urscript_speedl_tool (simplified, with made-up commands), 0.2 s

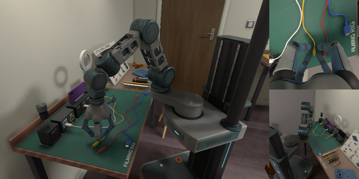R -159 510 562, -4 100 -4, 12 -4 -99, 35, tips 0 -27 158, 27 0 157, 0 27 157, -27 0 157. Base. Camera 1361, 0 46 89, 100 0 0

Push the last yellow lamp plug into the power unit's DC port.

speedl(in_tool([-0.005, 0.002, 0.054, 0.00, 0.00, 0.04]), a=5)
rq_move(199)
set_thumb([0.000, 0.000, 0.000])
set_index([0.000, 0.000, 0.000])
set_middle([0.000, 0.000, 0.000])
set_ring([0.000, 0.000, 0.000])
set_base([0.000, 0.000, 0.00])
